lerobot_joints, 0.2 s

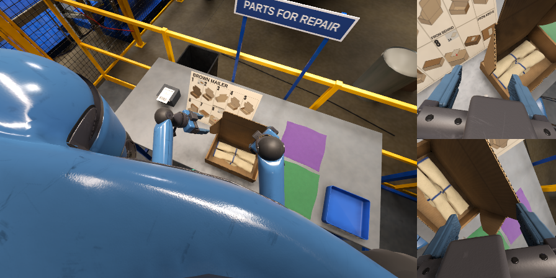R joints -32 -8 132 -15 -94 -42, 433 -64 320, 55 4 -84, 79 -37 50, 94. L joints 24 -15 119 41 -87 -66, 426 211 248, 50 -50 -71, -71 -70 0, 78. Torso joints 840. Base. Camera 84 24 962, 36 17 -92, 42 -91 0
{"right_j1.pos": -31.6, "right_j2.pos": -7.8, "right_j3.pos": 131.9, "right_j4.pos": -14.6, "right_j5.pos": -93.7, "right_j6.pos": -42.5, "right_grip.pos": 100, "left_j1.pos": 24.4, "left_j2.pos": -15.1, "left_j3.pos": 119.5, "left_j4.pos": 41.5, "left_j5.pos": -86.5, "left_j6.pos": -65.7, "left_grip.pos": 83, "t1.pos": 839.7, "forward.pos": 0.0, "left.pos": 0.0, "turn_left.pos": 0.0}

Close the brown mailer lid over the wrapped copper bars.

{"right_j1.pos": -33.1, "right_j2.pos": -4.3, "right_j3.pos": 130.0, "right_j4.pos": -15.4, "right_j5.pos": -97.1, "right_j6.pos": -49.8, "right_grip.pos": 100, "left_j1.pos": 26.1, "left_j2.pos": -10.6, "left_j3.pos": 115.6, "left_j4.pos": 43.5, "left_j5.pos": -91.9, "left_j6.pos": -70.8, "left_grip.pos": 78, "t1.pos": 839.7, "forward.pos": 0.0, "left.pos": 0.1, "turn_left.pos": 0.0}
